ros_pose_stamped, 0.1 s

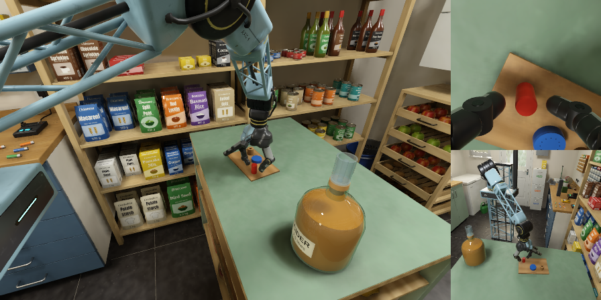R 703 499 52, -3 4 -100, -60 79 5, 43, tips 0 -34 175, 30 125 157, 0 32 178, -30 125 157. Camera 450 -172 550, 17 84 -52, 98 -22 -3
pose: {position: {x: 0.7030, y: 0.4988, z: 0.0521}, orientation: {x: 0.320, y: -0.947, z: -0.024, w: 0.007}}
gripper: {position: 0.0434}
thumb: {thumb_x: 0.0000, thumb_y: -0.0343, thumb_z: 0.1755}
index: {index_x: 0.0303, index_y: 0.1251, index_z: 0.1567}
middle: {middle_x: 0.0000, middle_y: 0.0324, middle_z: 0.1776}
ring: {ring_x: -0.0303, ring_y: 0.1248, ring_z: 0.1569}

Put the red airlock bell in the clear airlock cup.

pose: {position: {x: 0.7019, y: 0.4984, z: 0.0521}, orientation: {x: 0.320, y: -0.947, z: -0.023, w: 0.007}}
thumb: {thumb_x: 0.0000, thumb_y: -0.0330, thumb_z: 0.1755}
index: {index_x: 0.0303, index_y: 0.1250, index_z: 0.1568}
middle: {middle_x: 0.0000, middle_y: 0.0311, middle_z: 0.1777}
ring: {ring_x: -0.0303, ring_y: 0.1240, ring_z: 0.1579}
